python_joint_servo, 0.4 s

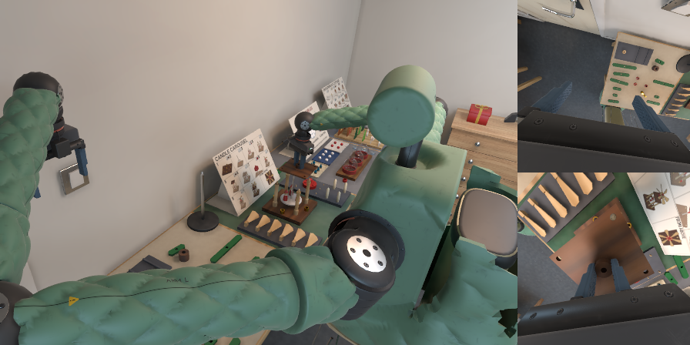R joints 51 93 -63 118 -94 78 138, 548 -601 253, 0 0 -100, 93 -37 0, 27. L joints 110 58 -91 102 103 -103 45, 742 362 575, 0 0 -100, 0 -100 0, 110. Torso joints 769. Base. Camera -8 764 1051, 42 -75 -50, -85 -52 6
right.servo_j([0.885, 1.622, -1.097, 2.066, -1.645, 1.359, 2.413])
right.gripper.move(0.027)
left.servo_j([1.911, 1.020, -1.580, 1.787, 1.805, -1.802, 0.794])
left.gripper.move(0.110)
torso.move(0.769)
base.move(0.000, 0.000, 0.000)

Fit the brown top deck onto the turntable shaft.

right.servo_j([0.871, 1.584, -1.097, 2.017, -1.669, 1.350, 2.399])
right.gripper.move(0.017)
left.servo_j([1.912, 1.021, -1.579, 1.789, 1.805, -1.803, 0.794])
